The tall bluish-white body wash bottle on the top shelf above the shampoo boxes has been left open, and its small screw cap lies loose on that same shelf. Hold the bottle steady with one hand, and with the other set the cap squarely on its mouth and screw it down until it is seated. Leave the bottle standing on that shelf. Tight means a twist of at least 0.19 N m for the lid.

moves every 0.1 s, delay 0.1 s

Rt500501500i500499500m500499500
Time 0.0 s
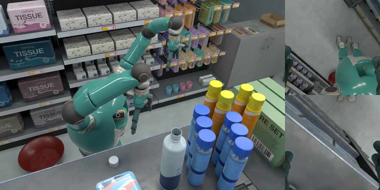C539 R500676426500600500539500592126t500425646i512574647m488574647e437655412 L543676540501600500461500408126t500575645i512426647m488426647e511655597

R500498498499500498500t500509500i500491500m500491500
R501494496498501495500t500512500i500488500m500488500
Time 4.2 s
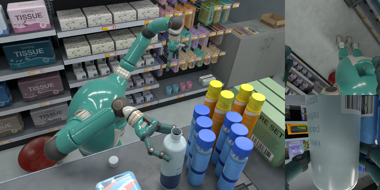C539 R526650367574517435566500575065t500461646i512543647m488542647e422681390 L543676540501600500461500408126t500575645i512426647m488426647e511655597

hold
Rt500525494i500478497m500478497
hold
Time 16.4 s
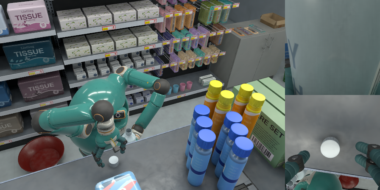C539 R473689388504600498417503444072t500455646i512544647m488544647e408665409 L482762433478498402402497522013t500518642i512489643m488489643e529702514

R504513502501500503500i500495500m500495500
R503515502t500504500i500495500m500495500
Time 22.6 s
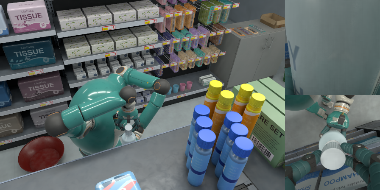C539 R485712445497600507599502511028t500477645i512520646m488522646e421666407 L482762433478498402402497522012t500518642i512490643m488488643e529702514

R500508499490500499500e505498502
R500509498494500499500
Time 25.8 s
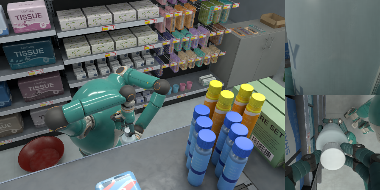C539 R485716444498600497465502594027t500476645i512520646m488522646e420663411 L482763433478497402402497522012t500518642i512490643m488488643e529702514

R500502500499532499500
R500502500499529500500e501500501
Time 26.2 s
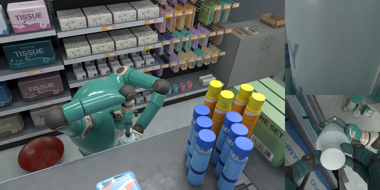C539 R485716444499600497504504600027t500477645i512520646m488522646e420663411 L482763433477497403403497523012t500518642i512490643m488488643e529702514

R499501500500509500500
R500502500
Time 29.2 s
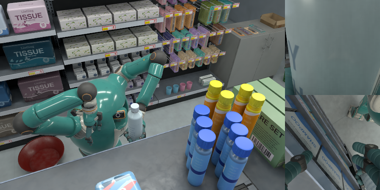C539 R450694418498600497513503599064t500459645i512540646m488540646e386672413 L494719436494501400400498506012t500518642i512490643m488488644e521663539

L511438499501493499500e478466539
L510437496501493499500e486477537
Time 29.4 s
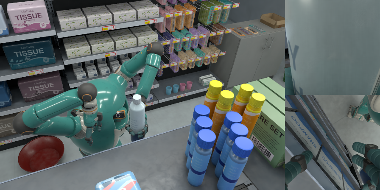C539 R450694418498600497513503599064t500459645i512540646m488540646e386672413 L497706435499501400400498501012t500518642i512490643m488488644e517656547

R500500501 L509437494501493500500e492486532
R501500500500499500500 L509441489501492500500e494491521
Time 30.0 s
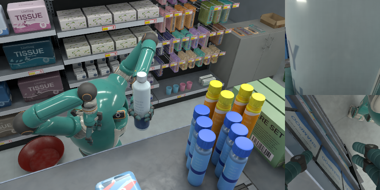C539 R450694418498600497512503599064t500459645i512540646m488540646e386672413 L504673422515502401401498485012t500518642i512490643m488488644e510651550

L521491450501495500500
L520496450500496500500
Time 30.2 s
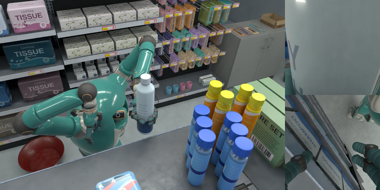C539 R450694418498600497512503599064t500459645i512540646m488540646e386672413 L508670411518502402402498482012t500518642i512490643m488488644e507652541

L520500450500496500500
L520502450501496500500
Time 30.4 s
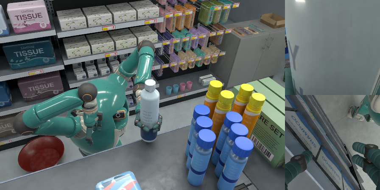C539 R450694418498600497512503599064t500459645i512540646m488540646e386672413 L512670400521502402402498479012t500518642i512490643m488488644e505656531

L520503450501496500500
L519504453501496500500
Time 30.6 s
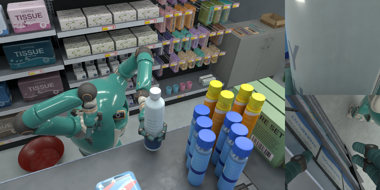C539 R450694418498600497512503599064t500459645i512540646m488540646e386672413 L517671389523502403403498477012t500518642i512490643m488488644e501661521

L516506461501497499500m500511497
L511508472500497499500
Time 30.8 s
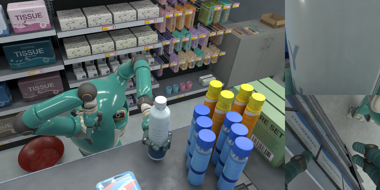C539 R450694418498600497512503599064t500459645i512540646m488540646e386672413 L520672380525502403403498475012t500518642i512490643m488488644e496667511

L506513486
L503516497
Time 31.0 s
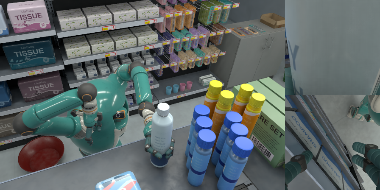C539 R450694418498600497512503599064t500459645i512540646m488540646e386672413 L521674376526502404404498474012t500518642i512490643m488488644e494671507

L502513502
L501508502501500500500
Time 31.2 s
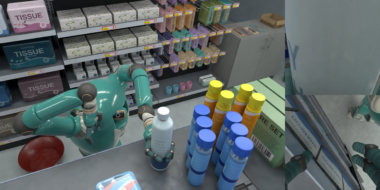C539 R450694418498600497512503599064t500459645i512540646m488540646e386672413 L522677376527501404404498473012t500518642i512490643m488488644e496672507

L500504501
L500503500
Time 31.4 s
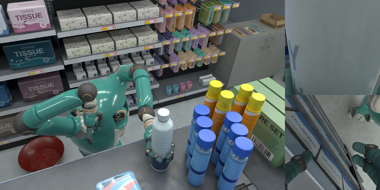C539 R450694418498600497512503599064t500459645i512540646m488540646e386672413 L521678376526501404404498474012t500518642i512490643m488488644e497673507

L500501501
hold
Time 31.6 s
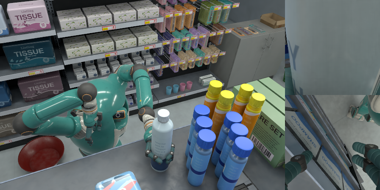C539 R450694418498600497512503599064t500459645i512540646m488540646e386672413 L521679376526502404404498474012t500518642i512490643m488488644e497673507

hold
hold
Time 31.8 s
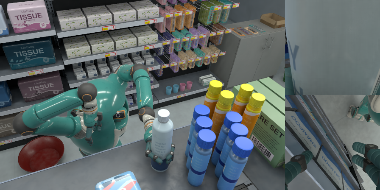C539 R450694418498600497512503599064t500459645i512540646m488540646e386672413 L522679376526501404404498473012t500518642i512490643m488488644e497673507

hold
L500499501502500501500
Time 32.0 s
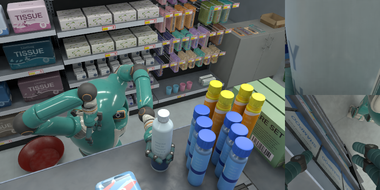C539 R450694418498600497512503599064t500459645i512540646m488540646e386672413 L522679376526502404404498474012t500518642i512490643m488488644e497673507

hold
L499499502501500500500
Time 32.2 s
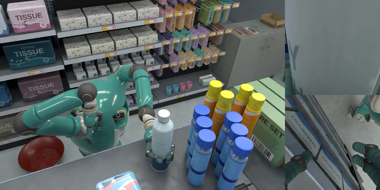C539 R450694418498600497512503599064t500459645i512540646m488540646e386672413 L522679376526503404404498474012t500518642i512490643m488488644e496672507

hold
hold
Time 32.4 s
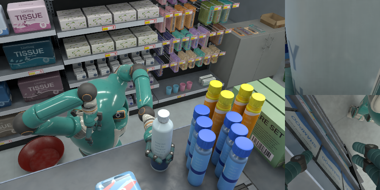C539 R450694418498600497512503599064t500459645i512540646m488540646e386672413 L521679377527502404404499473012t500518642i512490643m488488644e497672507

hold
Lt500478490i500510497m500510497
L499501502500500500500t500490497i500504499m500504499
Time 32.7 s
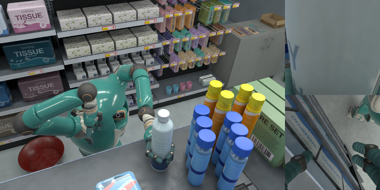C539 R450694418498600497512503599064t500459645i512540646m488540646e386672413 L522679377527502404404498473012t500518642i512490643m488488644e497672507

Lt500501500i500499500m500499500
L500500502t500501500i500498500m500498500
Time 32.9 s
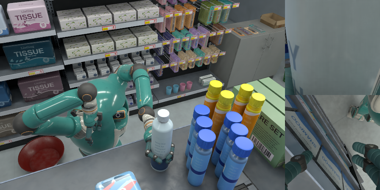C539 R450694418498600497512503599064t500459645i512540646m488540646e386672413 L521679377527501404404498473015t500520643i512489643m488488644e497672508

Lt500501499i500498500m500497500
Lt500501499i500497500m500497500
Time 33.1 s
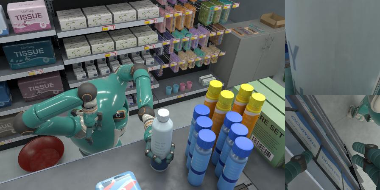C539 R450694418498600497512503599064t500459645i512540646m488540646e386672413 L521679377527502404404498473020t500523643i512487643m488485644e497672508

Lt500509501i500485502m500486502
Lt500521502i500471502m500473502
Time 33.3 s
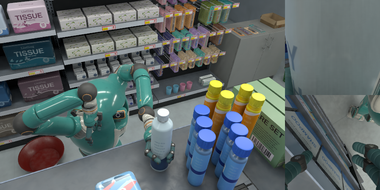C539 R450694418498600497512503599064t500459645i512540646m488540646e386672413 L521679377527502404404498473024t500525643i512485643m488483644e497672508

Lt500532501i500461501m500463501
Lt500529501i500467501m500469501
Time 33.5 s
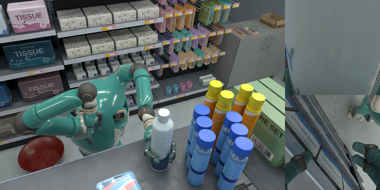C539 R450694418498600497512503599064t500459645i512540646m488540646e386672413 L521679377527502404404498473054t500538645i512467646m488467646e497672508

L500501503t500517500i500481500
L499500506t500506500i500493500
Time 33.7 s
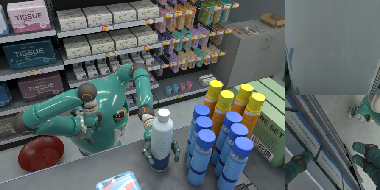C539 R450694418498600497512503599064t500459645i512540646m488540646e386672413 L521679377527502404404498473094t500557645i512446646m488446647e497671508

L497498512m500498500
L494498517
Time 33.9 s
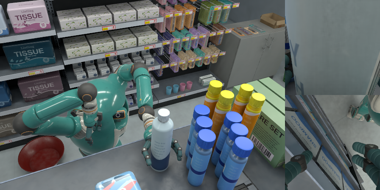C539 R450694418498600497512503599064t500459645i512540646m488540646e386672413 L521679379527502404404498473100t500559645i512443646m488442647e499669511

L493497524
L491497530e513480529
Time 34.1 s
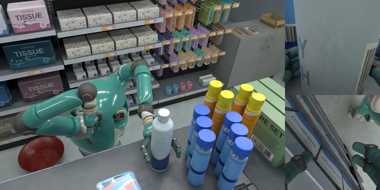C539 R450694418498600497512503599064t500459645i512540646m488540646e386672413 L520678383527502404404498473100t500559645i512442646m488442647e500665515

L490496536
L490496539
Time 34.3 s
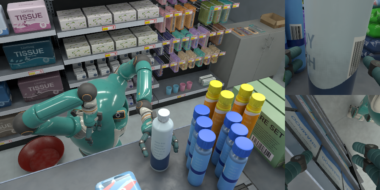C539 R450694418498600497512503599064t500459645i512540646m488540646e386672413 L518678390527502404404498473100t500559645i512442646m488442647e503661522

L490496537
L491497532
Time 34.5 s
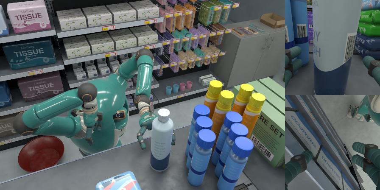C539 R450694418498600497512503599064t500459645i512540646m488540646e386672413 L516677399527502404404499473100t500559645i512442646m488442647e505657530

L493498525
L494498520
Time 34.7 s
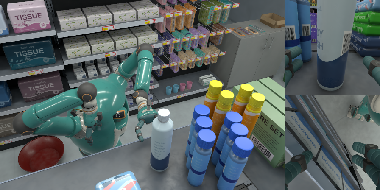C539 R450694418498600497512503599064t500459645i512540646m488540646e386672413 L514676405527502404404499473100t500559645i512442646m488442647e505654535

L496499513
L498498508
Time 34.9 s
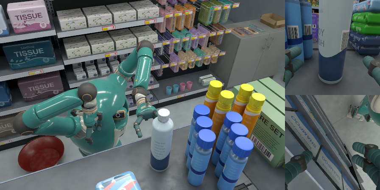C539 R450694418498600497512503599064t500459645i512540646m488540646e386672413 L513676409527502404404499473100t500559645i512442646m488442647e505652538

hold
L500500501
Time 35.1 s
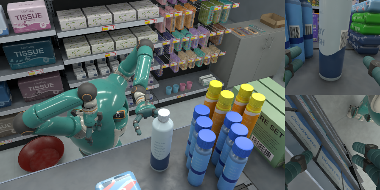C539 R450694418498600497512503599064t500459645i512540646m488540646e386672413 L512676411527502404404499473100t500559645i512442646m488442647e505652538

hold
hold
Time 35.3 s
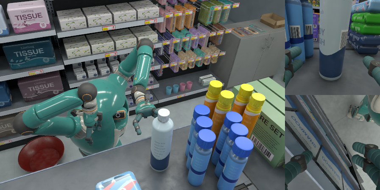C539 R450694418498600497512503599064t500459645i512540646m488540646e386672413 L512676411527502404404499473100t500559645i512442646m488442647e505652538

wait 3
L500499499
hold
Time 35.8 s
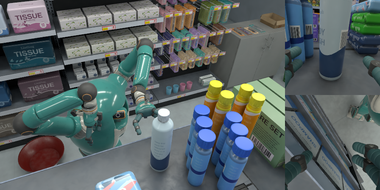C539 R450694418498600497512503599064t500459645i512540646m488540646e386672413 L512676411527502404404499473100t500559645i512442646m488442647e505652538

hold
hold
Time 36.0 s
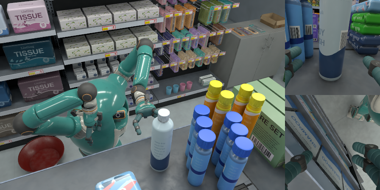C539 R450694418498600497512503599064t500459645i512540646m488540646e386672413 L512676410527502404404499473100t500559645i512442646m488442647e505652538

hold
hold
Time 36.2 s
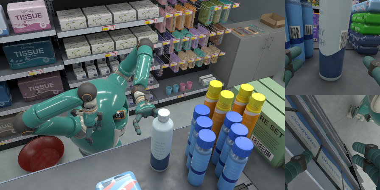C539 R450694418498600497512503599064t500459645i512540646m488540646e386672413 L512676410527502404404499473100t500559645i512442646m488442647e505652538

hold
hold
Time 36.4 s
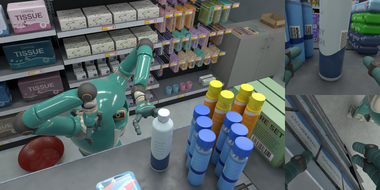C539 R450694418498600497512503599064t500459645i512540646m488540646e386672413 L512676410527502404404499473100t500559645i512442646m488442647e505652538

hold
hold
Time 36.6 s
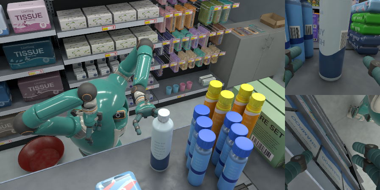C539 R450694418498600497512503599064t500459645i512540646m488540646e386672413 L512676410527502404404499473100t500559645i512442646m488442647e505652538

done
